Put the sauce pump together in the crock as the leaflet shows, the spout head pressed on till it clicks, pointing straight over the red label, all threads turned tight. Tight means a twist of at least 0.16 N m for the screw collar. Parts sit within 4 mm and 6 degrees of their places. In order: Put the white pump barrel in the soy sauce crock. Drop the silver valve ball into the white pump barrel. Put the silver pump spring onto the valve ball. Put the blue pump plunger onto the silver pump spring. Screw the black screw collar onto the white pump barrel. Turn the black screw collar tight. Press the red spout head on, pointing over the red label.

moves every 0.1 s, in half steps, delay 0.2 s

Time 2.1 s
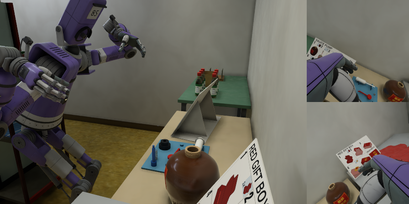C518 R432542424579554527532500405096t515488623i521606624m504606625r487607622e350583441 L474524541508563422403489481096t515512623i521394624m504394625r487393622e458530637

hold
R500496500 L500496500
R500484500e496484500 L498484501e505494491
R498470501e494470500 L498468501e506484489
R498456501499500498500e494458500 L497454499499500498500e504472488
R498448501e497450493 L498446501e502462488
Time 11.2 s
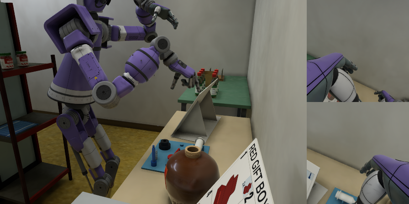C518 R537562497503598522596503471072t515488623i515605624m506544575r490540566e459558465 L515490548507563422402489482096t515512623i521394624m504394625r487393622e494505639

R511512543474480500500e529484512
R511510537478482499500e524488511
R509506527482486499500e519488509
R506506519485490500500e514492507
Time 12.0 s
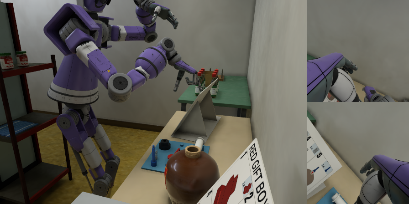C518 R541566510503600491600497493072t515488623i515605624m506544575r490540566e468554469 L515490548507563422402489482096t515512623i521394624m504394625r487393622e494505639

hold
R500500500
hold
hold
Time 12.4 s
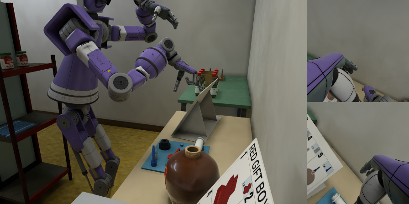C518 R541566510503600491600497494072t515488623i515605624m506544575r490540566e468554469 L515490548507563422402489482096t515512623i521394624m504394625r487393622e494505639

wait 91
R525500492497504497500t500502501i500494502
R550504484493510494500t500507502i500487502
R566520481489516489500t500512501i500484501
R564544482486518486500t500513501i500488500
R547574489484518487500t500510500i500491500
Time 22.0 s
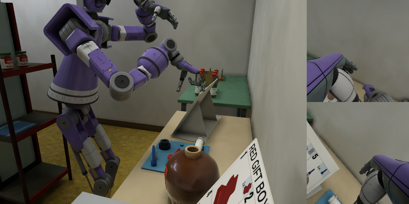C518 R548566508505599488599494489064t515491624i515596626m506544575r490540566e471552471 L515490548507563422402489482096t515512623i521394624m504394625r487393622e494505639

R529596492486518486500i500489500
R514608498488514488500t500504499
R506612500489512489500t500508500i500496500e478530525
R501614502490512491500t500510500i500498500e482526529
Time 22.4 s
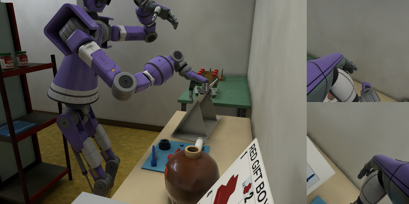C518 R557582505511597477596484478044t515504625i515582626m506544575r490540566e469557477 L515490548507563422402489482096t515512623i521394624m504394625r487393622e494505639

R498610501488514492500t500509500e484526535
R497590503490512491500i500488499m500500499r500500499e489522535
R497566503492508492500t500498500i500499500r500499500
R498530501t500500499i500499500r500499500
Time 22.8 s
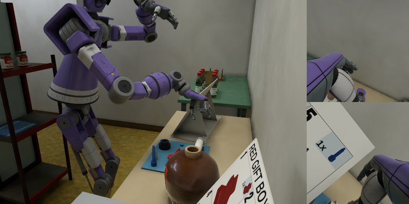C518 R557604505513594468593477470032t515514625i515578626m506544575r490540566e466562484 L515490548507563422402489482096t515512623i521394624m504394625r487393622e494505639

R498512501t500501499i500505500r500500501
R500502500m500500501
Rt500502500
R500504500
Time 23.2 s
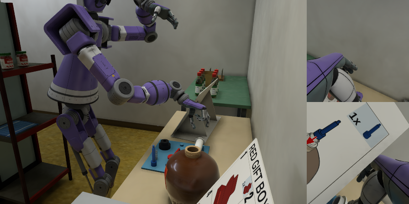C518 R557610505515593466591474469031t515515624i515576625m506544574r490540566e466562485 L515490548507563422402489482096t515512623i521394624m504394625r487393622e494505639

R498526496500502500500
R498552494
R495568493
R496568491t500502500i500498500
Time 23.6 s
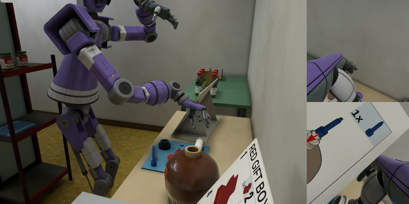C518 R557614505515593466591474468030t515516624i515577625m506543575r490540567e465563487 L515490548507563422402489482096t515512623i521394624m504394625r487393622e494505639

R496558491500500500500t500506500i500494500m500500499r500500499
R497542493t500502500i500498500
R497520499t500507499i500493499
Rt500499500i500502500
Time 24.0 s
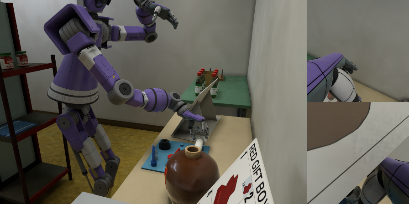C518 R557626503514593466591474468025t515519624i515574625m506543574r490540566e465564491 L515490548507563422402489482096t515512623i521394624m504394625r487393622e494505639

Rm500500501
Rt500500501i500499501
Rt500507500i500491500
Rt500511500i500488500
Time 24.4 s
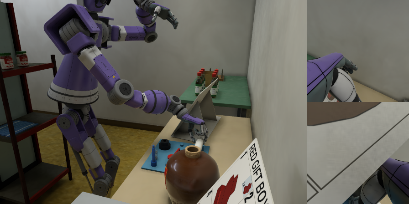C518 R556628503514593466591474468025t515520624i515575625m506543574r490540566e465564491 L515490548507563422402489482096t515512623i521394624m504394625r487393622e494505639

Rt500505499i500496499m500500499
Rt500512497i501489497m500500497r500500498
Rt502521494i503480493r500500497
Rt502525492i503476491m500500497
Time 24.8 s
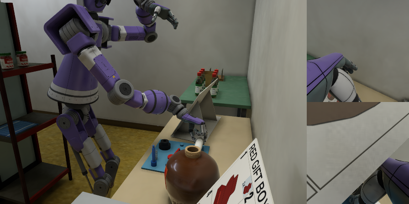C518 R556628503514593466591474468017t515524625i515569626m506543574r490540566e464564491 L515490548507563422402489482096t515512623i521394624m504394625r487393622e494505639

Rm500500497r500500497
Rt502525492i504476492m500500497r500500497
Rm500500497
Rm500500497r500500497
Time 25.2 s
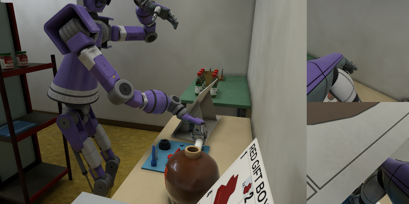C518 R556628503514593466591474468015t515526624i515568625m506543570r490540562e465564491 L515490548507563422402489482096t515512623i521394624m504394625r487393622e494505639

R500496500
R500472500m500500497r500501497
R502446499
R501428497507504497500m500500497e498492464
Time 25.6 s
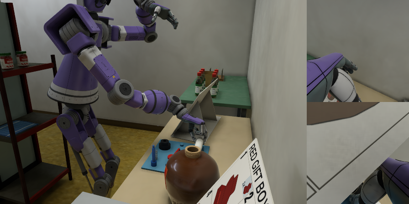C518 R556627503514593466591474468015t516526624i517568625m506543567r490540559e464564490 L515490548507563422402489482096t515512623i521394624m504394625r487393622e494505639

R499422492516508496500m500501498r500501499
R494420474520510492500
R486418456524512485500
R482416442525514483500t503525492m500501499r500501499
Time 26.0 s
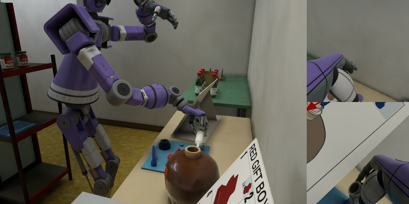C518 R556612502516595472589474463015t515526624i517568625m506544564r490542557e462563482 L515490548507562422402489482096t515512623i521394624m504394625r487393622e493505639

R482418440527516482500
R481418439529516481500e463492437
R481420439529516481500e464488439
R481420439527514482500
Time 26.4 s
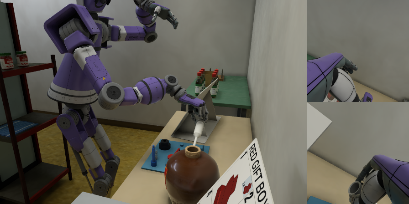C518 R553595491526596488581472449015t516526624i517568625m506545563r490543556e454563468 L515490548507562422402489482096t515512623i521394624m504394625r487393622e493505639

R482422440527514482500
R483420440528516479500
R481420439528516479500
R482422440529516481500
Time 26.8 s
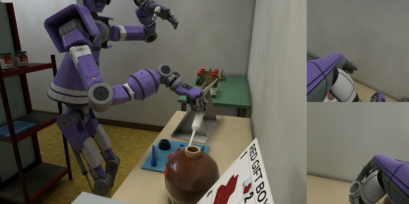C518 R549579479538592505572474435015t516526624i517568625m506545562r490543556e447561458 L515490548507562422402489482096t515512623i521394624m504394625r487393622e493505639

R481420439529516481500e471482462
R480420437527514482500e473480461
R478416433526514480500e472478464
R478420431527514482500
